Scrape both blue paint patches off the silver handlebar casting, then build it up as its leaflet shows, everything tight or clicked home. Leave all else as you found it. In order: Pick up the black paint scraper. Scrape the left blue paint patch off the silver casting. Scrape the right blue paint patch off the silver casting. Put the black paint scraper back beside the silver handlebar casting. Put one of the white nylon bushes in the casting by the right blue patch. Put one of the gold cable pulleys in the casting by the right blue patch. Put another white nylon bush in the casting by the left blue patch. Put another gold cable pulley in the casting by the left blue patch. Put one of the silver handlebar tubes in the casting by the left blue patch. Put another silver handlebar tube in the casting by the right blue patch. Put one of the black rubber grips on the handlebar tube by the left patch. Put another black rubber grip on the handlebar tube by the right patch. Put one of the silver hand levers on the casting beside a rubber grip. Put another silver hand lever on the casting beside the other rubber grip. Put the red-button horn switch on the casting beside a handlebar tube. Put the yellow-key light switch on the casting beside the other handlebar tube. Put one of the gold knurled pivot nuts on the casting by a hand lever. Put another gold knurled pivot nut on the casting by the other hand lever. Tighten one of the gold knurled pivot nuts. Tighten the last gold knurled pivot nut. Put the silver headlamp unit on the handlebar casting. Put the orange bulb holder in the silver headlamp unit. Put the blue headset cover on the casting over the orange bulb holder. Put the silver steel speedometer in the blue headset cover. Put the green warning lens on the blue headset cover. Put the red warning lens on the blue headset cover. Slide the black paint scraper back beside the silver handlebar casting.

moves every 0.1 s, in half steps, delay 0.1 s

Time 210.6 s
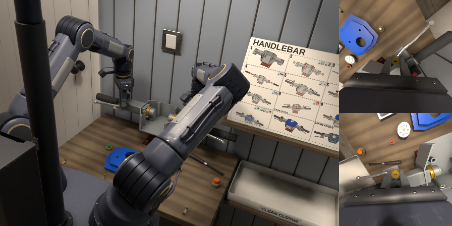C530 R539674520500600500424500564022e545592445 L464674555501600500464501593022e434580491

R498498498498568500500 L496498500502570500500
R498498498498598500500 L496498500500598500500
R498498498500610500500 L496498500500608500500
R498498498500610498500 L496498501502610500500
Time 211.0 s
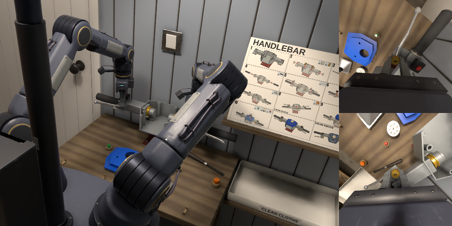C530 R539674520500600500468500595022e542589446 L464674555500600499518501598022e429580493

R498498498498608498500 L496498501500610500500
R498498498500610500500 L496498501500612500500
R498498498500610500500 L498498502502610500500
R498498498498610500500 L498498502502608500500
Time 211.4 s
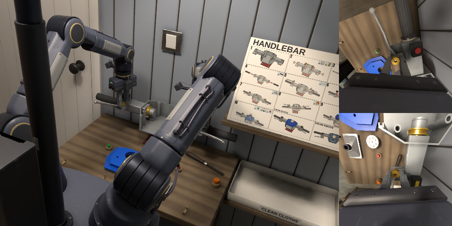C530 R539674520500600500548500588022e537586447 L464674554500600499585501553022e424581497

R498498498500610500500 L498498502500610498500e469512520
R498498498500608500500 L498498502500610500500
R498498498498610500500 L498498502502612500500
R498498498498610500500 L498498502502610498500
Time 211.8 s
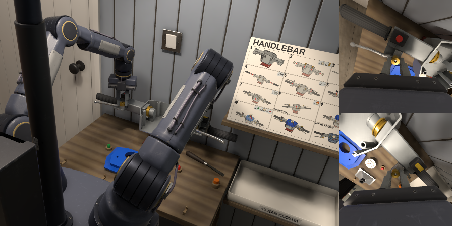C530 R539674520500600500594500533022e533584448 L464674554499600499599500484022e419582499

R498498498500608500500 L498498502500608498500
R498498498500608500500e483496508 L498498502500610500500
R498498498500610500500 L500498502500610500500
R498498498500608500500 L500498502500610498500
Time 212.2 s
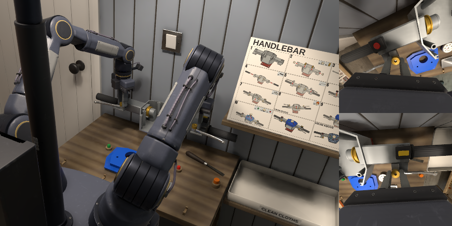C530 R539674520500600500588500452022e528582450 L464674554499600499554500416022e415584502

R498498498500608500500 L500500502500610498500
R498498498500608500500 L500500502500608498500
R498498498500610500500 L500500502500610498500
R498498498500610500500 L500500500500612498500
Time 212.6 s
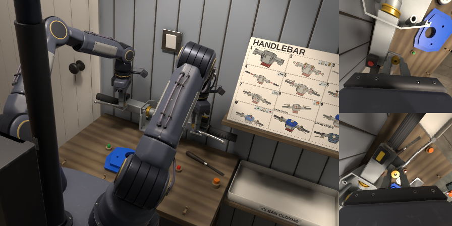C530 R539674520500600500514500401022e520580452 L464674555499600500465499407022e409588506

R498498498500608500500 L500500500502608500500
R498498498500612500500 L500500500502612500500
R498498498500610500500 L498500500500610498500
R498500498500608500500 L498500500500608498500e480524518
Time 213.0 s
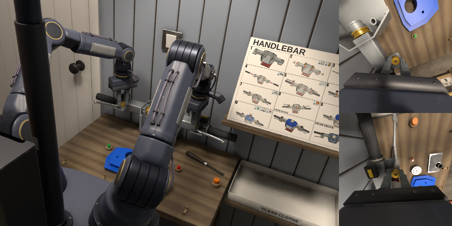C530 R539674520500600500437500423022e514580455 L464674555499600500407500463022e406590508

R498500498500610500500 L498500500500610500500
R500500498500606500500 L498500500500608500500
R500500498500610500500 L498500500500610498500
R500498498500584500500 L498500500500582500500
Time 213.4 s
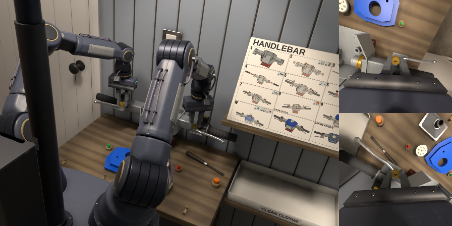C530 R539674520500600500400500494022e507580457 L464675555500600500410500543022e402595511

R500498498500542500500 L498500500500542500500
hold
hold
R500498498500500500510 L496500500500500500510
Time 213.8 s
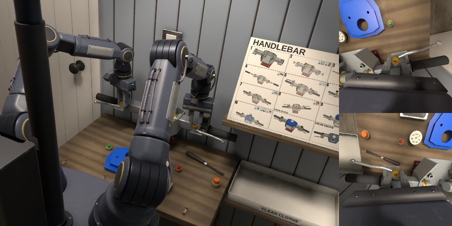C530 R539674520500600500403500523022e505581458 L464675555500600500426500567022e401595511

R498498498500500500509 L496500500500500500509
hold
hold
hold
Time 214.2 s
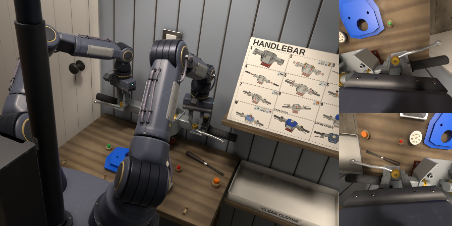C530 R539674520500600500403500523031e505581458 L463675555500600500426500567031e401595511

hold
R500500498500492500500 L502498496500492500500
R500500498500454500500 L502498498500454500500
R500498498500414500500 L500498498502412500500
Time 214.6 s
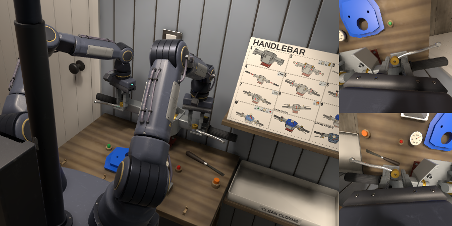C530 R539675520500600500401500516031e505581458 L463675555500600500421500562031e401595511

R500498498500398500500 L500498498502396500500
R500498498500392500500 L499496496500390500500
R500498498500392500500 L498496498500390500500
R500498498500392500500 L500498498500392500500e515492494
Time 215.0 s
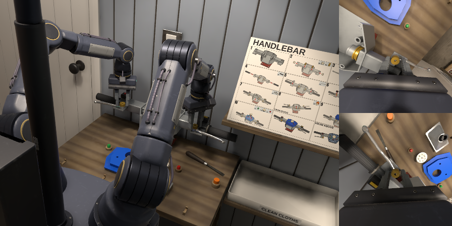C530 R539675521500600500419500442031e511580456 L463675555500600500401500487031e404592509

R500500496500394500500 L500500498500394500500
R499500496500390502500 L500498498500390500500
R498498498500392502500 L498498498500392500500
R500498498500392500500 L498498498500390500500
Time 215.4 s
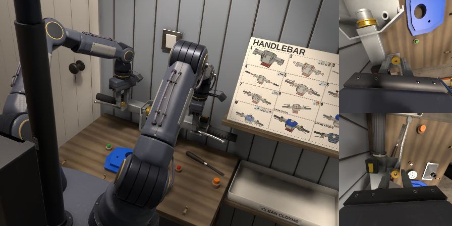C530 R539675520500600500488500401031e518580453 L464675555500600500442500419031e408589507

R500498498500394500500 L498498498500392500500
R498498498500392500500 L500498498500390500500
R500498498502392500500 L500498496500390500500
R500500498500390500500 L500498498500390500500
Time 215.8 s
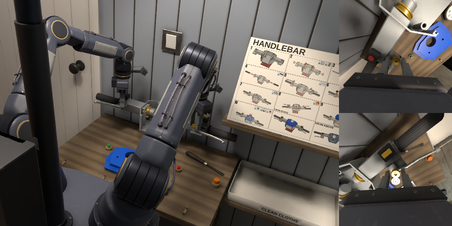C530 R539674520500600500564500423031e524581451 L463675555500600500521500402031e412586504

R498498498500392500500 L500498498500392500500
R498498498500392500500 L498500498500392500500
R500498498500394500500e533516494 L498498498500394500500
R500500498500392500500 L498498498500390500500
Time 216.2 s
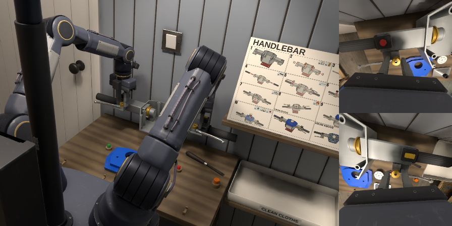C530 R539674520500600500600500505031e532583449 L463675555500600499591500458031e418583500

R500500498500392500500 L500498498500390500500
R498498498500390500500 L500500498500390500500
R498498498500392500500 L498498498500392500500e519498492
R498498498500394500500 L498498498500392500500
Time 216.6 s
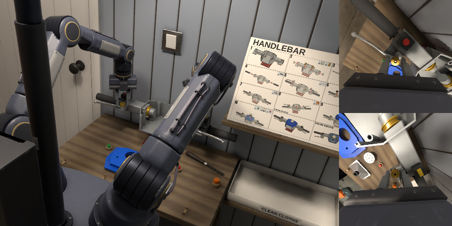C530 R539674520500600500564500577031e537586447 L464675555500600499592500539031e423581497

R498500498500394500500 L498500498500392500500
R498500498500392500500 L500500498500394500500
R498498498500392500500 L500498498500394500500
R500498498500392500500 L498498498500390500500
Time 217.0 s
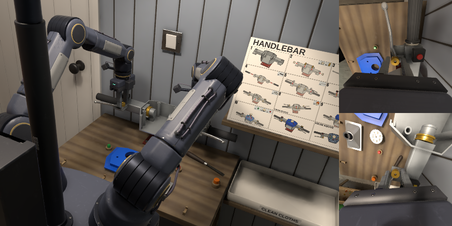C530 R539674520500600500487500599031e541589446 L464675555500600499534501594031e428581494

R500498498502394500500 L498498498500392500500
R498498500502402500469 L498498498502400500469
R498500498500438500500 L498498498502438500500
R498500498500480500500 L498498498500480500500
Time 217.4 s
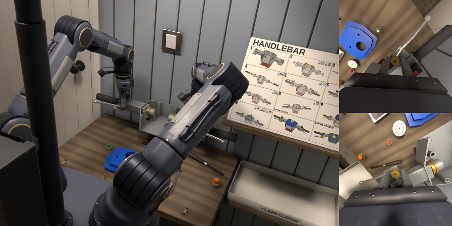C530 R539674520500600500430500572031e544591445 L464675555500600500470500595031e433580491

R498498498500496500500
hold
hold
R498498498500508500500 L498498502500508500500
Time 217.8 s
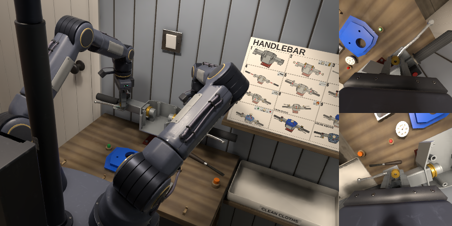C530 R539675520500600500427500569022e545592445 L464675555500600500466500594023e433580491

R498498498500546500500 L498498502500546500500
R498498498500588500500 L498498502502588500500
R498498498500606500500 L498500502502606498500
R498498498500610500500 L498500500500612498500
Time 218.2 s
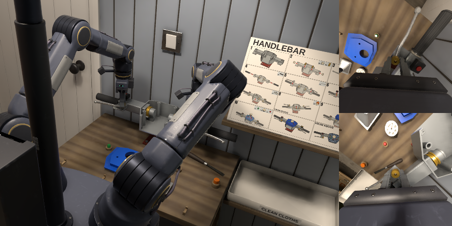C530 R539675520500600500473500596022e542589446 L464675555500600499518500598023e430580493

R498498498500610500500 L498500500500614500500
R498498498500610500500e485494508 L498500500500612500500
R498498498500610500500 L498500502500610500500
R498498498500610500500 L498500502500610500500
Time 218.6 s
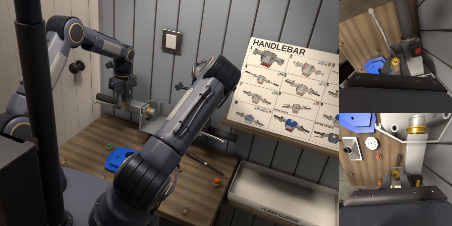C530 R539675520500600500554500584022e538586447 L464675555500600499586501551023e424581497

R498498498500608500500 L498500502500608498500
R498498498500610500500 L498500502500612500500
R498498498498608500500 L498500502502610500500
R498498498500610500500 L498500502502612498500
